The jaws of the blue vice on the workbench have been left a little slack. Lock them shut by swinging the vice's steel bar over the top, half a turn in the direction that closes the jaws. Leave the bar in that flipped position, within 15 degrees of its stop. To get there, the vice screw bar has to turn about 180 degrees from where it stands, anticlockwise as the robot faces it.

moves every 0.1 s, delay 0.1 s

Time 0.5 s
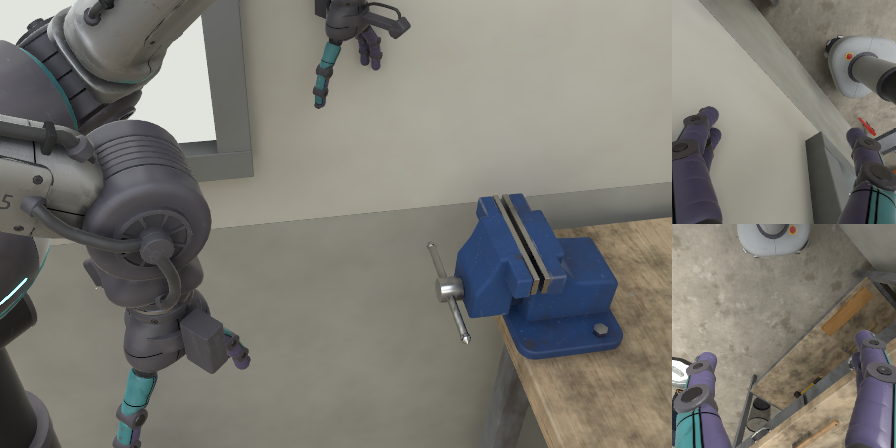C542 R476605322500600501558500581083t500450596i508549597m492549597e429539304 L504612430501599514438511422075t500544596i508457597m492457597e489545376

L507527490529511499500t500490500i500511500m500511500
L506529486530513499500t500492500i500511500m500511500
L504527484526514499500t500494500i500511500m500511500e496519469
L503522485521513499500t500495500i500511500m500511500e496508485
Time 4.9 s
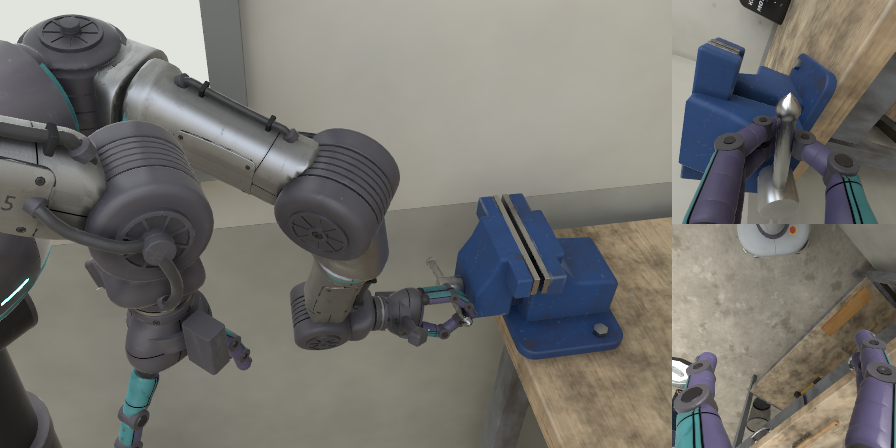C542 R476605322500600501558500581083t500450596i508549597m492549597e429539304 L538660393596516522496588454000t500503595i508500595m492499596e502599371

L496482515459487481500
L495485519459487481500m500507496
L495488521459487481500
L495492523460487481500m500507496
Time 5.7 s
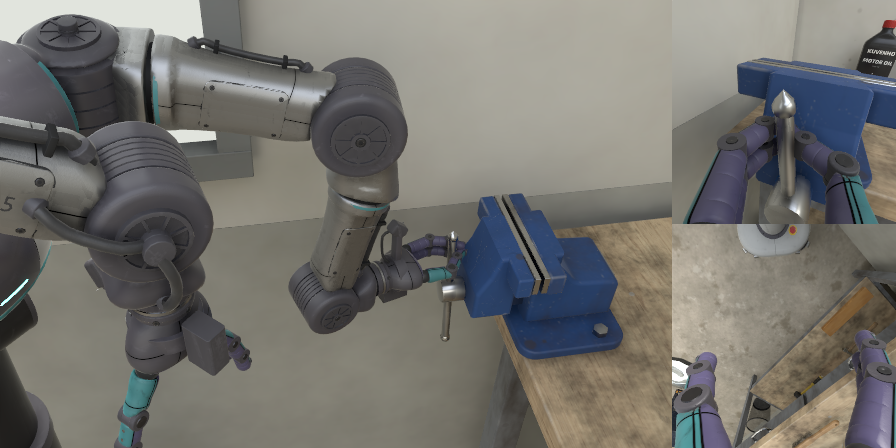C542 R476605322500600501558500581083t500450596i508549597m492549597e429539304 L535654410587505548548483414000t500504595i508501595m492501595e504597395

L495513520463489486500t500487493
L495516517463490486500
L496518513466491487500
L496518510469492488500
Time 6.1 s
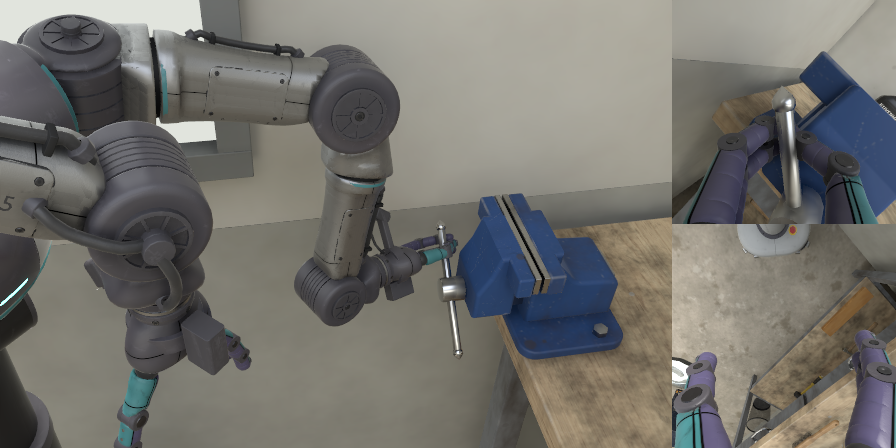C542 R476605322500600501558500581083t500450596i508549597m492549597e429539304 L534660417581515556550434444000t500504595i508500595m492501594e502599404

L497516506473493490500
L497514503478494492500i500508495
L497511502483496494500
L497509501487497495500
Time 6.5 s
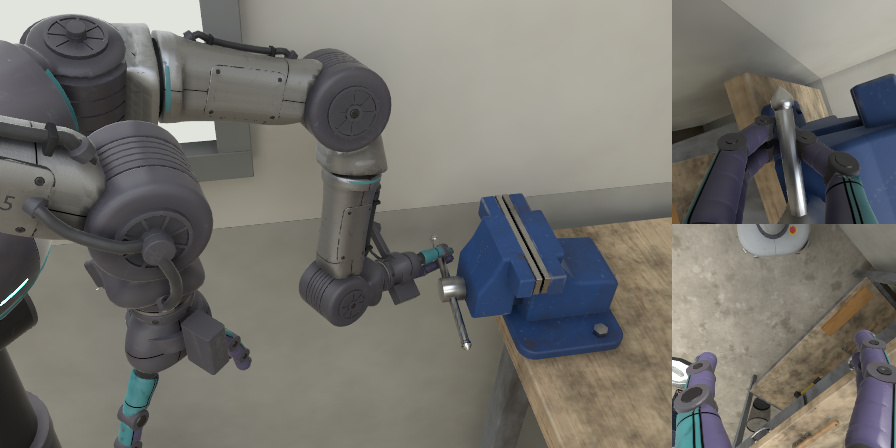C542 R476605322500600501558500581083t500450596i508549597m492549597e429539304 L534666418579523557544414474000t500504595i508500595m492501594e500602408

L497506500490498496500
L497505500493498498500
L496503500496499499500t500488494
hold
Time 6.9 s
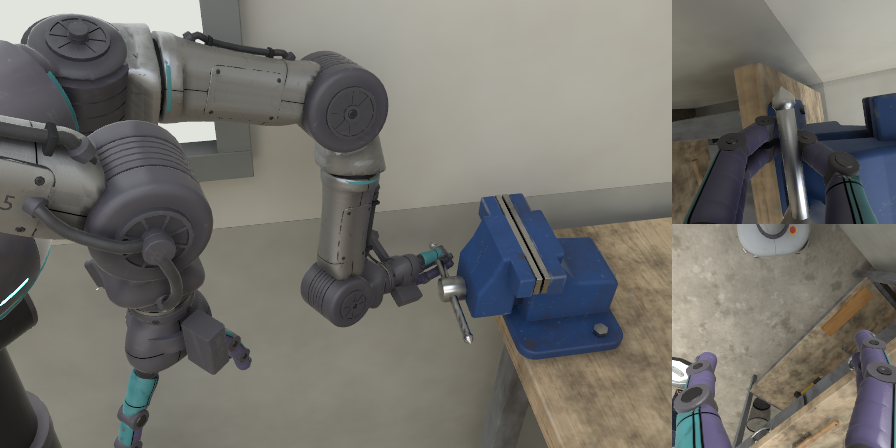C542 R476605322500600501558500581083t500450596i508549597m492549597e429539304 L534668418579526556540410485000t500504596i508501595m492502594e500603408

hold
L496501500502500501500t500490495i500505497m500504498
L496500500504501502500t500496498i500502499m500501499
L496499500504501502500t500501500i500499500m500499500
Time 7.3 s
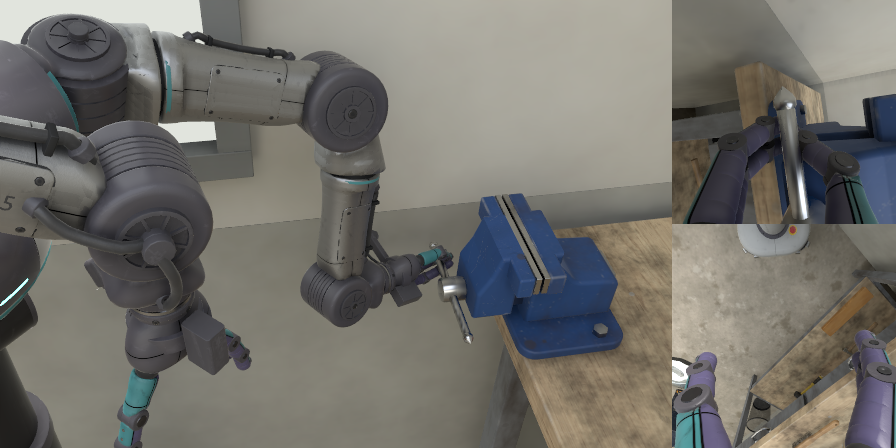C542 R476605322500600501558500581083t500450596i508549597m492549597e429539304 L534667418579525556541410483000t500505596i508500595m492502594e500603408

L497498500504501502500
L497498499i500500499m500499500
L496499498t500500499i500501499m500499500
L495499498t500503499i500499498m500497500
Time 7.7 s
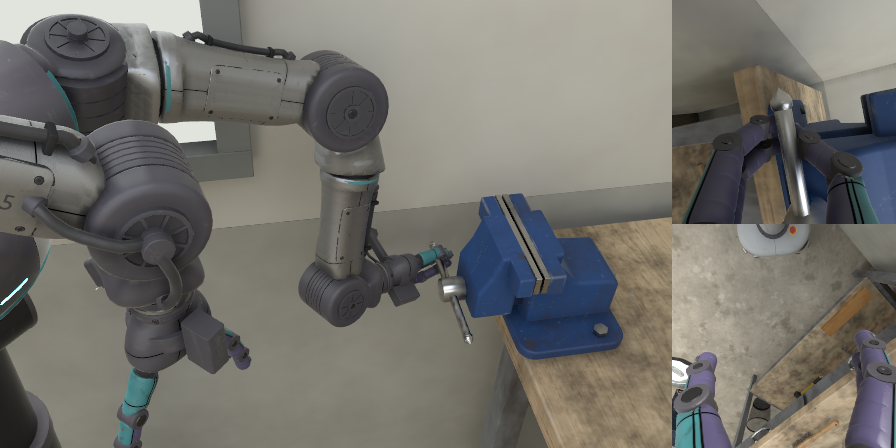C542 R476605322500600501558500581083t500450596i508549597m492549597e429539304 L534667418579525556542412480000t500507596i508496597m492500595e500602408

L494498497t500506499i500494499m500492501
L491497495t500510499i500489499m500487502
L488496492t500513499i500486499m500484502
L481494486498500503500t500516498i500485499m500484501
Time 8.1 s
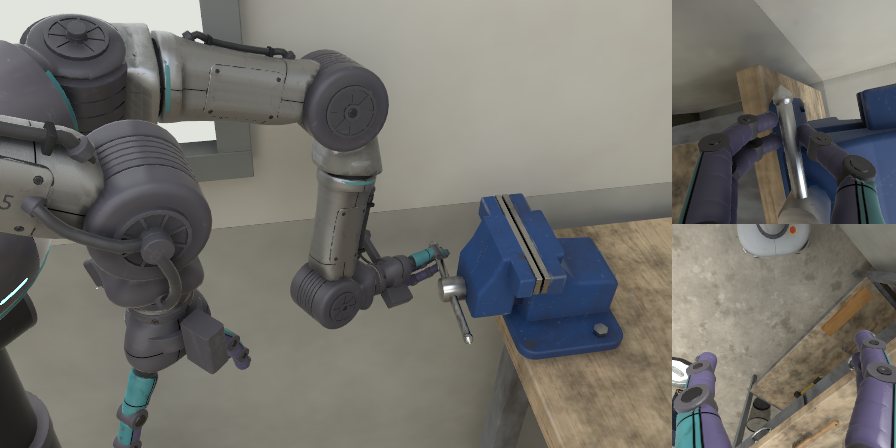C542 R476605322500600501558500581083t500450596i508549597m492549597e429539304 L530666416579525556542412480017t500517596i508487596m492490596e500602408

L474492482496500506500t500512500i500487501m500485501
L470490480494500509500t500510500i500489501m500486500
L470489479493500510500t500508501i500489501m500487500
L475491482494500509500t500509501i500489500m500487500e502491501
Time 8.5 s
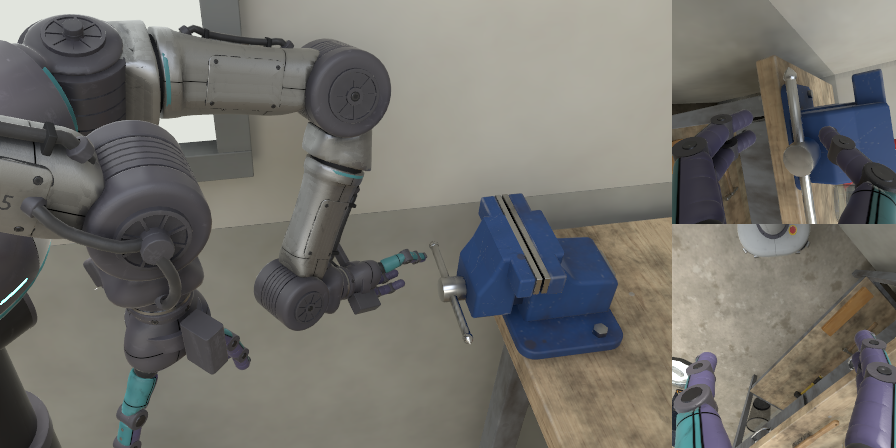C542 R476605322500600501558500581083t500450596i508549597m492549597e429539304 L518662408575539554553416487046t500530595i508472597m492473597e501598410

L482494487495500507500t500511501i500488500m500487500e502493499
L490497493t500512500i500488500m500487500
Lt500512500i500488500m500488500
Lt500510500i500489500m500489500
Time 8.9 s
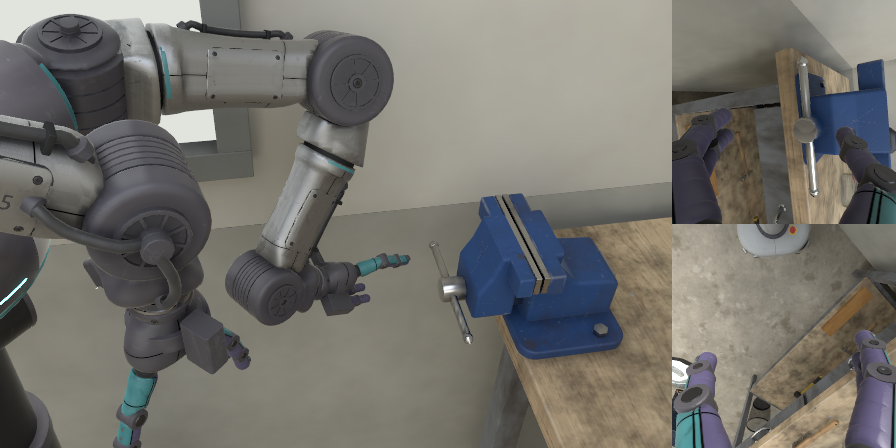C542 R476605322500600501558500581083t500450596i508549597m492549597e429539304 L513661404572546552558419491074t500543596i508459597m492458597e501597409

hold
Li500496500
hold
hold
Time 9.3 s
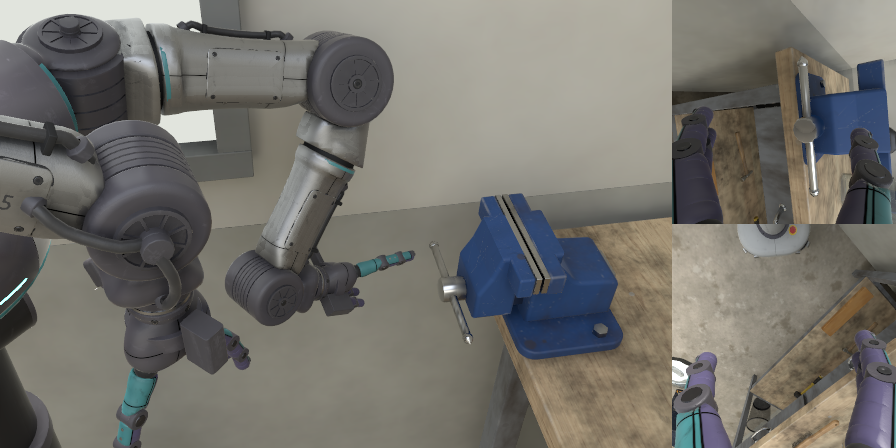C542 R476605322500600501558500581083t500450596i508549597m492549597e429539304 L513661404572545552558419491083t500550596i508451597m492451597e501597409

hold
hold
hold
hold
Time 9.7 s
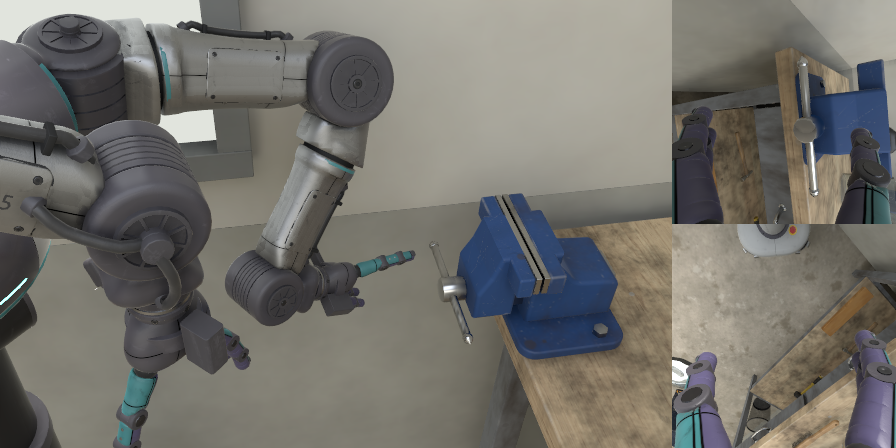C542 R476605322500600501558500581083t500450596i508549597m492549597e429539304 L513661404572545552558419491083t500550596i508451597m492451597e501597409

hold
